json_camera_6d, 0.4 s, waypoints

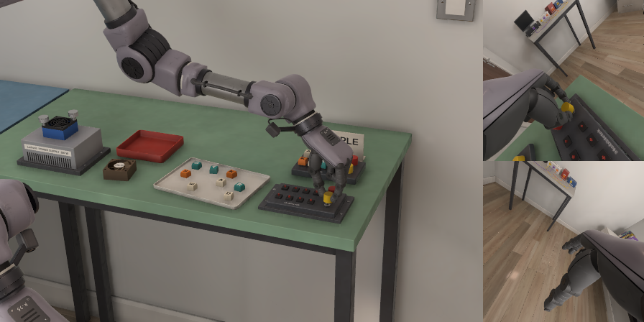R -216 275 966, 3 89 45, 84 21 -49, 96, tips 15 -12 123, 26 105 124, 5 106 125, -16 106 122, -40 102 103. L 182 67 1674, 3 90 44, -81 -23 54, 6, tips 15 -32 124, 22 -62 125, 5 -46 62, -12 -43 56, -28 -40 51. Base. Camera 860, -3 -89 -45
{"right": {"position": [-0.216, 0.275, 0.966], "rotation": [0.536, -0.392, 0.748, 0.843, 0.215, -0.492], "gripper": 0.096, "thumb": [0.015, -0.012, 0.123], "index": [0.026, 0.105, 0.124], "middle": [0.005, 0.106, 0.125], "ring": [-0.016, 0.106, 0.122], "little": [-0.040, 0.102, 0.103]}, "left": {"position": [0.182, 0.067, 1.674], "rotation": [-0.584, 0.377, -0.719, -0.811, -0.232, 0.537], "gripper": 0.006, "thumb": [0.015, -0.032, 0.124], "index": [0.022, -0.062, 0.125], "middle": [0.005, -0.046, 0.062], "ring": [-0.012, -0.043, 0.056], "little": [-0.028, -0.040, 0.051]}, "base": [0.000, 0.000, 0.000]}

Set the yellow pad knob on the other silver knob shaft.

{"right": {"position": [-0.216, 0.275, 0.966], "rotation": [0.536, -0.392, 0.748, 0.844, 0.215, -0.492], "gripper": 0.096, "thumb": [0.015, -0.012, 0.123], "index": [0.026, 0.105, 0.124], "middle": [0.005, 0.106, 0.125], "ring": [-0.016, 0.106, 0.122], "little": [-0.040, 0.102, 0.103]}, "left": {"position": [0.181, 0.076, 1.678], "rotation": [-0.583, 0.376, -0.720, -0.812, -0.233, 0.536], "gripper": 0.000, "thumb": [0.018, -0.048, 0.119], "index": [0.021, -0.047, 0.119], "middle": [0.005, -0.046, 0.062], "ring": [-0.012, -0.042, 0.056], "little": [-0.027, -0.039, 0.051]}, "base": [0.000, 0.000, 0.000]}
